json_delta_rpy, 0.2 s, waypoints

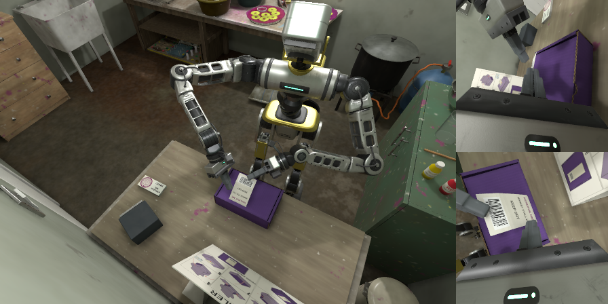R 522 -128 153, 35 48 -80, 93 -28 24, 0. L 458 -61 159, 61 -73 -31, -40 6 -91, 0. Base. Camera 920 70 969, -54 -26 -80, -38 93 -5

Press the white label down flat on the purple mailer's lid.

{"right": {"position": {"x": 7.9, "y": 32.0, "z": -23.0}, "rotation": {"roll": 0.0, "pitch": 0.0, "yaw": -0.1}}, "left": {"position": {"x": -11.0, "y": 1.0, "z": -19.0}, "rotation": {"roll": 0.0, "pitch": -0.1, "yaw": 0.0}}, "base": {"forward": -0.1, "left": 0.0, "turn_left": 0.0}}
